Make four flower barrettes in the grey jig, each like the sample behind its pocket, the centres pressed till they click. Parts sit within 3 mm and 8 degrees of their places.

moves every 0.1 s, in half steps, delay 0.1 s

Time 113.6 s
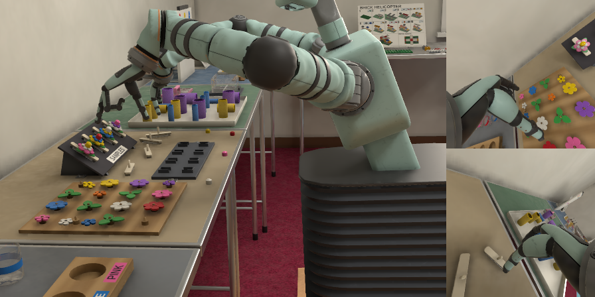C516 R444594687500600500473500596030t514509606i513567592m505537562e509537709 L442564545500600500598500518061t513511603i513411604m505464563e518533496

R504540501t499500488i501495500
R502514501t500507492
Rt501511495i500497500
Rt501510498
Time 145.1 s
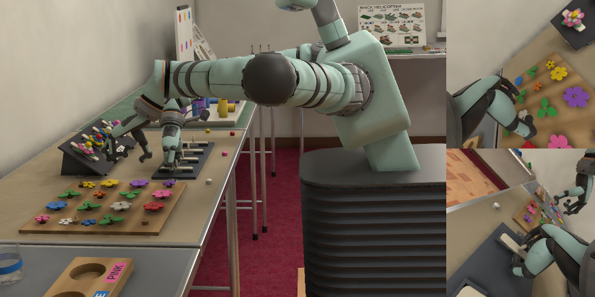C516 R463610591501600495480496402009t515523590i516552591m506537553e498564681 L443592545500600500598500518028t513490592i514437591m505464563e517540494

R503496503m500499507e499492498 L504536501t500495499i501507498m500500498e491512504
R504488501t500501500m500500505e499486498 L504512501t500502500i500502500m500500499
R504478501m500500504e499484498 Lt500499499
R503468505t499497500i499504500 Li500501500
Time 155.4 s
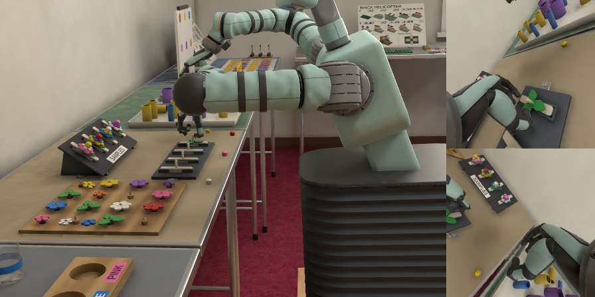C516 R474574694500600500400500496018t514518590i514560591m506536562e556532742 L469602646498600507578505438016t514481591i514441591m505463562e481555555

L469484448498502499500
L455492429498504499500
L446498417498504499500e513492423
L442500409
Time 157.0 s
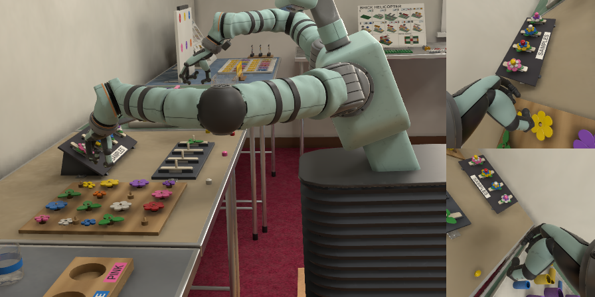C516 R474574694500600500400500496018t514518590i514560591m506536562e556532742 L420599571501600502572501431017t514481591i514441591m505463562e496555511

L447506415498502501500
L454508425496504501500
L466510445
L479508465
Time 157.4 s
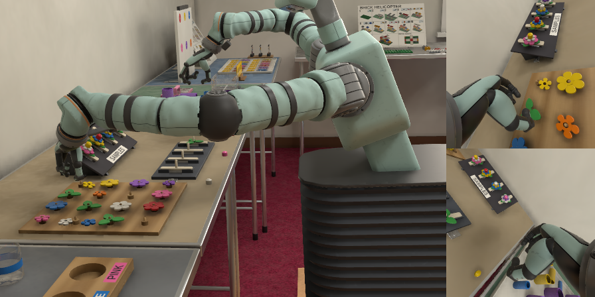C516 R473574694500600500400500496018t514518590i514560591m506536562e556532742 L408600553501600501570500428017t514481591i514441591m505463562e494558514

L490506483
L499502496
hold
hold
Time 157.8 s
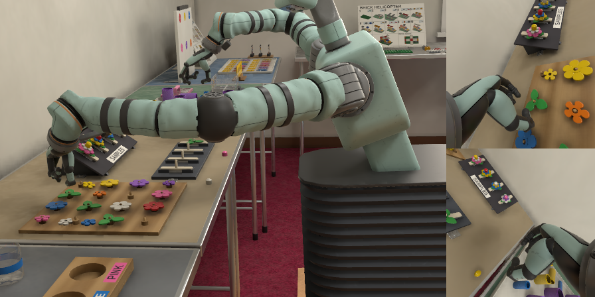C516 R474574694500600500400500496018t514518590i514560591m506536562e556532742 L406601549500600500570500428017t514481591i514441591m505463562e492560516

hold
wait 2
L503500503
hold
hold
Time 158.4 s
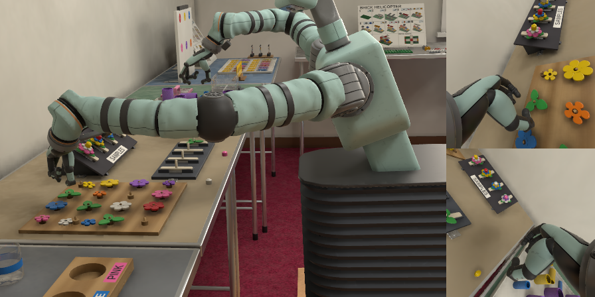C516 R474574694500600500400500496018t514518590i514560591m506536562e556532742 L406601550500600500570500429017t514481591i514441591m505463562e492560516

hold
L501518502
L501536504e494510513
L501540504
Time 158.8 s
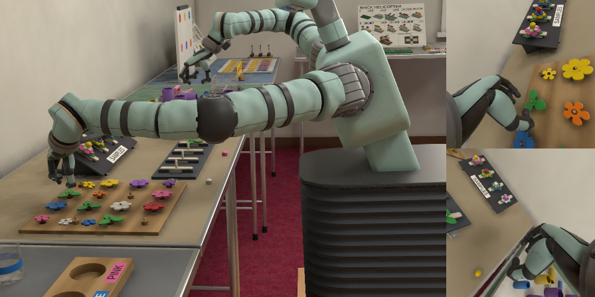C516 R474574694500600500400500496018t514518590i514560591m506536562e556532742 L406603550500600500570500428017t514481591i514441591m505463562e492560517

L501532502499500502500t500497500i500503500
L502520501t500495500i500505500
hold
Lt500497500i500505500
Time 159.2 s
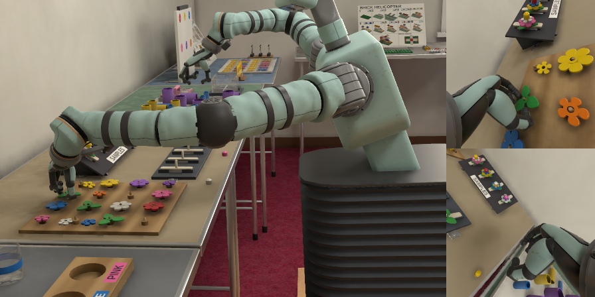C516 R473574694500600500400500496018t514518590i514560591m506536562e556532742 L405609551500600500570500429012t514478591i514444592m505464562e492563517

L503500503t500498500i500505500
Li501505500
Lt500501499i500501499
Lt501498498i501503498m500500499
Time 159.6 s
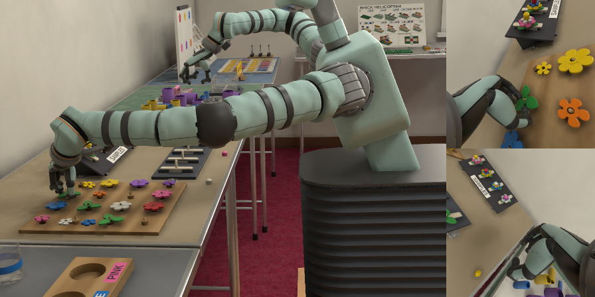C516 R474574694500600500400500496018t514518590i514560591m506536562e556532742 L405609551500600500570500428009t514477591i515448592m505464562e492563517

Lt501495497i501504497m500500497
hold
Lt500494498i501506498m500500497
L502492499t500497500i500504500m500500497
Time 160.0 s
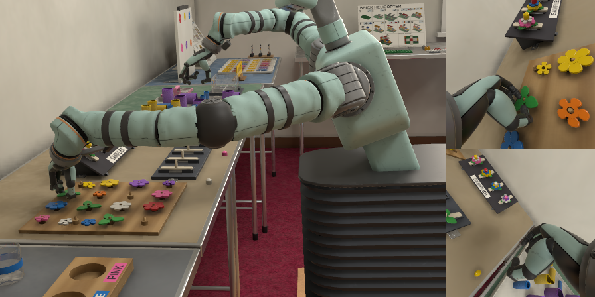C516 R474574694500600500400500496018t514518590i514560591m506536562e556532742 L405609551500600500570500428006t515475589i516449590m505463559e492563517

L502484499t500499500i500501500
L502478501m500500498
L503476503
L513470512i500502499
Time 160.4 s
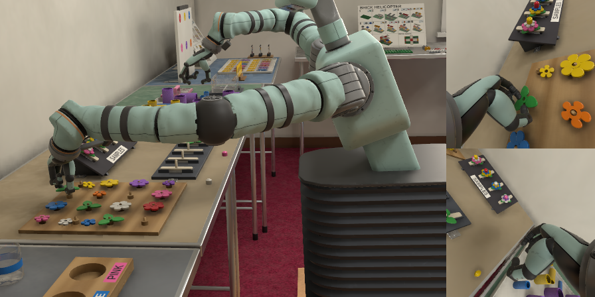C516 R473574694500600500400500496018t514518590i514560591m506536562e556532742 L405605551500600500570500428006t514475590i515449591m505463556e492561517

L526466526500498500500
L540470544i500503499
L552478560500498500500t500498499
L561488573501496498500i501504498m500499499
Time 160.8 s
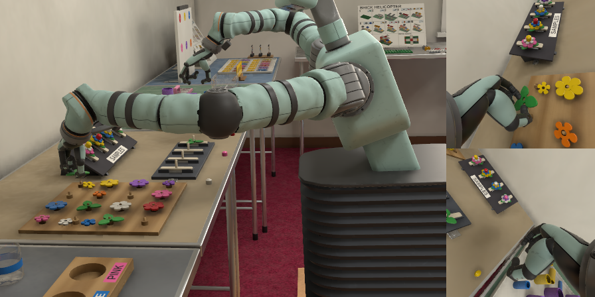C516 R474574694500600500400500496018t514518590i514560591m506536562e556532742 L411599558499600499571500429006t514475590i515449591m505463556e494557513

L567494581501496498500t501497499m500499498
L570498584501496498500t501496499i501505498e502478499
L570502584502496499500m500500498
L571502582502496499500t501494498i501506498
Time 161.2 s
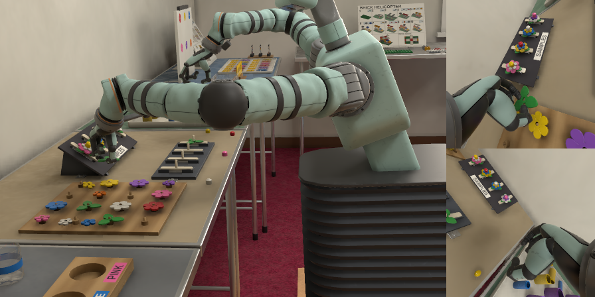C516 R474574694500600500400500496018t514518590i514560591m506536562e556532742 L426597576500600499573500432006t515475590i515450591m505462554e497553510

L571500582501496498500
L568500583
L568502583500496500500
L571502582
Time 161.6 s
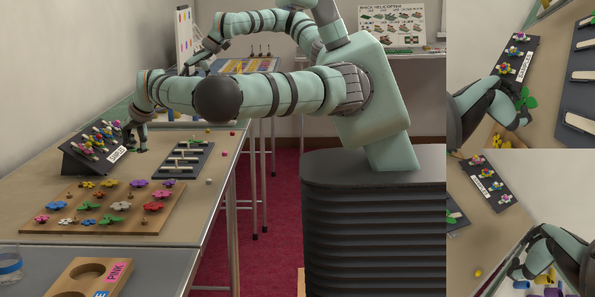C516 R474574694500600500400500496018t514518590i514560591m506536562e556532742 L441597595500600499575500434005t515474590i516451591m505463553e494550513

L571502582502496499500
L569502581502496499500
L567504581501496498500
L562506575
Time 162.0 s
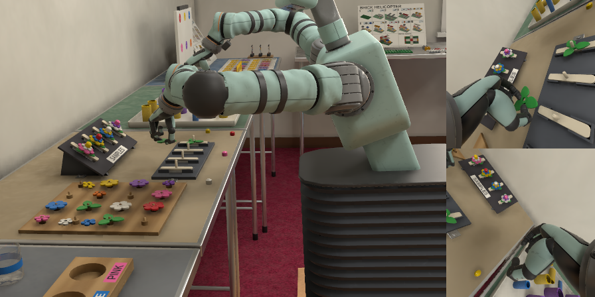C516 R474574694500600500400500496018t514518590i514560591m506536562e556532742 L456597613500600500577500437005t515474590i516451591m505463553e489550523

L556506566500498500500e478490564
L545508548
L529508531502498501500
L515506514
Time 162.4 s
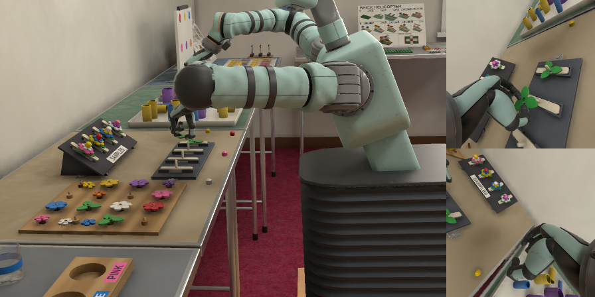C516 R474574694500600500400500496018t514518590i514560591m506536562e556532742 L467599627500600500579500438005t515474590i516451591m505463553e484548537

hold
hold
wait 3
L501502496
hold
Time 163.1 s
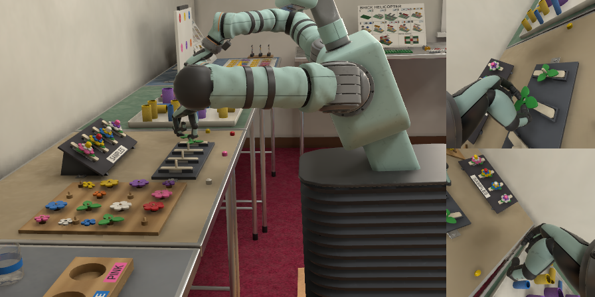C516 R474574694500600500400500496018t514518590i514560591m506536562e556532742 L468599628500600500579500438005t515474590i516451591m505463553e483549539

hold
hold
L501512496507500498500
L499524496516500496500
L499524496511500497500
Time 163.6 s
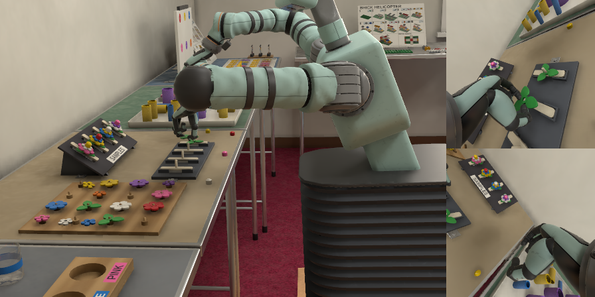C516 R474574694500600500400500496018t514518590i514560591m506536562e556532742 L468600628501600502579501438005t515474590i516451591m505463553e483550537

L501520498t500496498i500504498
L502518501t500499500i500501500
L502520499t500501500i500499500
L502518499i500499500
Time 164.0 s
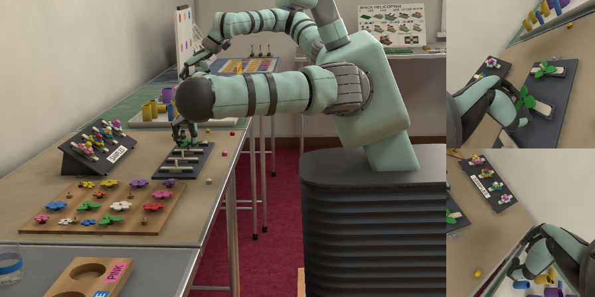C516 R474574694500600500400500496018t514518590i514560591m506536562e556532742 L467605628502600507579503438005t515474590i515450591m505463553e484555535

L502512499t500502500i500499500
Lt500503500i500498499
Lt499506500i499493499m500500501
Lt499506500i499492500m500501505
